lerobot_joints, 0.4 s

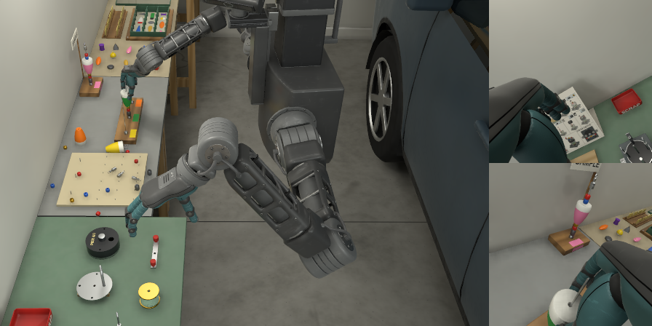R joints 42 87 -65 107 38 -62 111, 492 -550 136, 22 10 -97, 39 -92 0, 22, tips 15 21 125, 15 72 125, 7 44 65, -10 42 58. L joints -10 85 60 104 90 -104 10, 382 529 552, 0 0 -100, -100 0 0, 96, tips 15 12 123, 21 -106 124, 4 -106 125, -13 -107 122. Torso joints 455. Base. Camera 375 1339 1389, -14 -75 -65, -99 15 4
{"right_j1.pos": 42.4, "right_j2.pos": 86.6, "right_j3.pos": -65.2, "right_j4.pos": 107.1, "right_j5.pos": 38.2, "right_j6.pos": -62.1, "right_j7.pos": 111.5, "right_grip.pos": 23, "right_thumb_x.pos": 15.2, "right_thumb_y.pos": 21.5, "right_thumb_z.pos": 124.8, "right_index_x.pos": 15.3, "right_index_y.pos": 72.2, "right_index_z.pos": 125.3, "right_middle_x.pos": 6.6, "right_middle_y.pos": 44.3, "right_middle_z.pos": 64.8, "right_ring_x.pos": -10.0, "right_ring_y.pos": 42.1, "right_ring_z.pos": 57.7, "left_j1.pos": -9.7, "left_j2.pos": 85.1, "left_j3.pos": 60.1, "left_j4.pos": 104.1, "left_j5.pos": 90.0, "left_j6.pos": -103.7, "left_j7.pos": 10.1, "left_grip.pos": 100, "left_thumb_x.pos": 15.0, "left_thumb_y.pos": 12.0, "left_thumb_z.pos": 123.1, "left_index_x.pos": 21.1, "left_index_y.pos": -105.6, "left_index_z.pos": 124.2, "left_middle_x.pos": 4.0, "left_middle_y.pos": -106.2, "left_middle_z.pos": 125.3, "left_ring_x.pos": -12.6, "left_ring_y.pos": -106.9, "left_ring_z.pos": 121.5, "t1.pos": 454.8, "forward.pos": 0.0, "left.pos": 0.0, "turn_left.pos": 0.0}

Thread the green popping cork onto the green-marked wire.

{"right_j1.pos": 42.3, "right_j2.pos": 86.5, "right_j3.pos": -65.3, "right_j4.pos": 107.1, "right_j5.pos": 38.0, "right_j6.pos": -62.1, "right_j7.pos": 111.6, "right_grip.pos": 23, "right_thumb_x.pos": 15.2, "right_thumb_y.pos": 20.0, "right_thumb_z.pos": 124.7, "right_index_x.pos": 15.2, "right_index_y.pos": 72.8, "right_index_z.pos": 125.3, "right_middle_x.pos": 6.7, "right_middle_y.pos": 44.4, "right_middle_z.pos": 64.9, "right_ring_x.pos": -10.0, "right_ring_y.pos": 41.3, "right_ring_z.pos": 58.4, "left_j1.pos": -9.7, "left_j2.pos": 85.2, "left_j3.pos": 60.1, "left_j4.pos": 104.0, "left_j5.pos": 90.0, "left_j6.pos": -103.7, "left_j7.pos": 10.1, "left_grip.pos": 100, "left_thumb_x.pos": 15.0, "left_thumb_y.pos": 12.0, "left_thumb_z.pos": 123.1, "left_index_x.pos": 21.1, "left_index_y.pos": -105.6, "left_index_z.pos": 124.2, "left_middle_x.pos": 4.0, "left_middle_y.pos": -106.2, "left_middle_z.pos": 125.3, "left_ring_x.pos": -12.6, "left_ring_y.pos": -106.9, "left_ring_z.pos": 121.5, "t1.pos": 454.7, "forward.pos": 0.0, "left.pos": -0.1, "turn_left.pos": 0.0}
